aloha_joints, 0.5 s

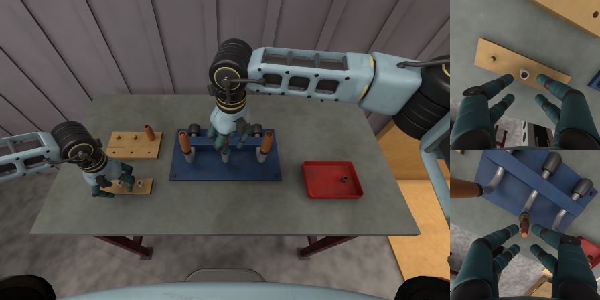R joints 89 19 -93 95 -92 86 -45, 441 -10 184, 0 0 -100, 52 -85 0, 18, tips 18 -17 131, 19 17 131, -19 16 130, -19 -16 130. L joints 76 74 -106 116 -108 66 -20, 378 312 50, 0 0 -100, 39 -92 0, 34, tips 19 25 131, 19 -25 131, -19 -25 131, -19 25 131. Torso joints 795. Base. Head 0 57. Camera 124 2 632, 55 0 -84, 0 -100 0
[1.333, 1.291, -1.847, 2.033, -1.878, 1.155, -0.357, 0.31, 0.019, 0.025, 0.131, 0.019, -0.025, 0.131, -0.019, -0.025, 0.131, -0.019, 0.025, 0.131, 1.545, 0.332, -1.625, 1.659, -1.601, 1.509, -0.787, 0.16, 0.018, -0.017, 0.131, 0.019, 0.017, 0.131, -0.019, 0.016, 0.130, -0.019, -0.016, 0.130, 0.795, 0.000, 0.000, 0.000, 0.003, 0.990]

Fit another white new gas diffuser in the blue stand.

[1.333, 1.291, -1.847, 2.033, -1.878, 1.156, -0.356, 0.30, 0.019, 0.025, 0.131, 0.019, -0.025, 0.131, -0.019, -0.025, 0.132, -0.019, 0.025, 0.131, 1.527, 0.253, -1.605, 1.586, -1.613, 1.524, 0.532, 0.17, 0.018, -0.017, 0.131, 0.019, 0.017, 0.131, -0.019, 0.017, 0.131, -0.019, -0.017, 0.131, 0.795, 0.000, 0.000, 0.000, 0.004, 0.990]
